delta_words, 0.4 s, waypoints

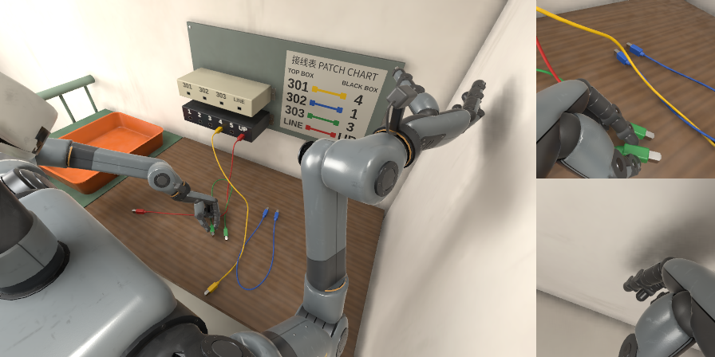R 275 152 399, 23 -26 94, 97 12 -20, 96, tips 17 -13 122, 29 106 123, 6 107 125, -18 107 121. L -150 683 503, 28 77 -57, -69 -25 -67, 1, tips 16 -32 123, 24 -55 125, 6 -45 63, -14 -43 57. Base. Camera 733, 3 68 73, 100 -5 0

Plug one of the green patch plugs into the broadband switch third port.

R right 0t500500500 L left 18 up 102 away 40 tipnear 19 ccw 18 tipleft 1 close 1t503486496i499515493m500500500r500500500 B500500500
